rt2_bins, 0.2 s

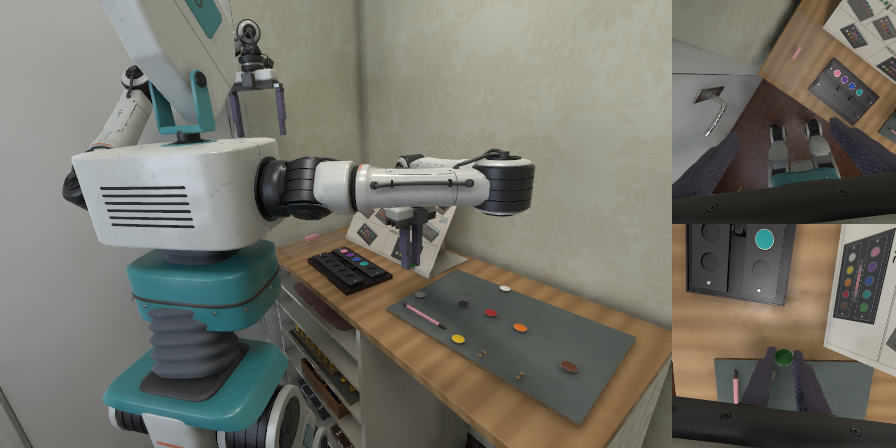R 334 -407 79, 0 0 -100, 69 -72 0, 25. L 439 37 436, 0 0 -100, 0 -100 0, 128. Base. Camera -471 -430 480, 91 26 -33, 25 -97 -7

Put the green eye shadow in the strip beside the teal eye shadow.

0 144 167 127 128 128 128 224 128 128 128 128 128 128 0 128 128 128
